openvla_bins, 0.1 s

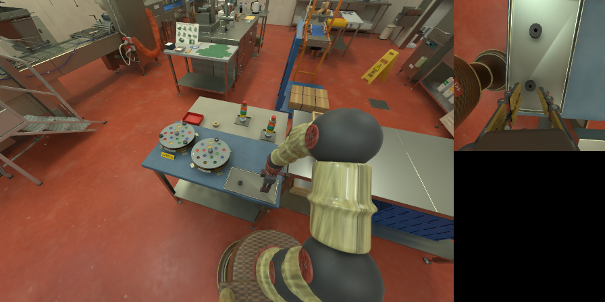R 225 210 907, 0 61 79, 18 -78 60, 40. Camera 1765, 0 -62 -79

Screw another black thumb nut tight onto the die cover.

128 130 131 128 128 128 77
